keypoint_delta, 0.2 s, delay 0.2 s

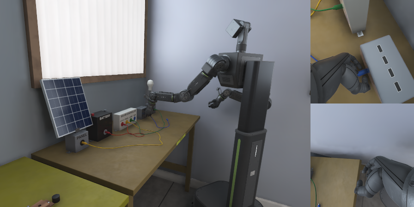R 494 351 1657, -90 43 -7, 27 68 68, 12, tips 14 22 90, 14 57 91, 5 37 62, -8 34 55, -18 32 50. L -63 440 1607, -15 68 72, 27 -67 69, 12, tips 15 -22 90, 14 -57 91, 5 -36 61, -8 -34 56, -18 -33 50. Base. Camera 477, 1 21 98, 100 -4 0

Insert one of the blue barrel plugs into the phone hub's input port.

R499500501500497496502503502t500500500i500500500m500500500r500500500l500500500 L513485480496492506491498500t500500500i500500500m500499502r500500500l500500500 B500500500
